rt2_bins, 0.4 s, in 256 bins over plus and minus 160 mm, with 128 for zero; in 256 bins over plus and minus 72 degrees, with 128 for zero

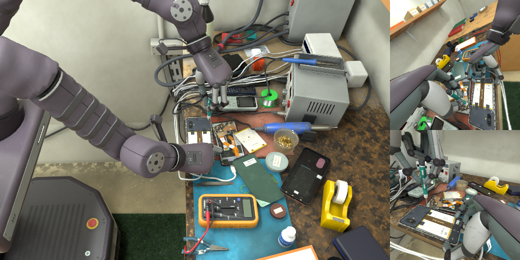R 637 15 796, 5 50 -87, 100 0 6, 41, tips 15 2 134, 15 81 134, 7 35 80, -9 32 70, -22 32 62. L 670 111 897, 2 -6 -100, -63 78 -5, 3, tips 15 -33 139, 24 -49 140, 7 -54 141, -9 -29 61, -22 -33 54. Camera 605 -506 1549, 3 63 -78, 100 -4 1

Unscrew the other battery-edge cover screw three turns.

0 128 128 128 128 128 128 163 128 128 128 128 128 128 128 128 128 128 128 128 128 128 128 130 129 125 127 128 47 255 128 128 128 128 128 128 128 128 128 128 128 128 128 128 128
